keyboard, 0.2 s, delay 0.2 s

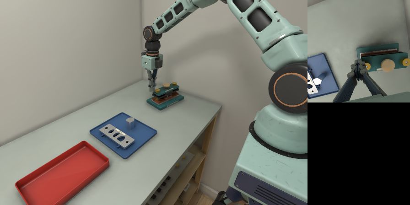R -3 406 817, 0 100 0, 65 0 76, 0. Base. Camera 514, 1 52 86, 100 -1 0

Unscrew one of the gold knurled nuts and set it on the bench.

> d12 s4 e8
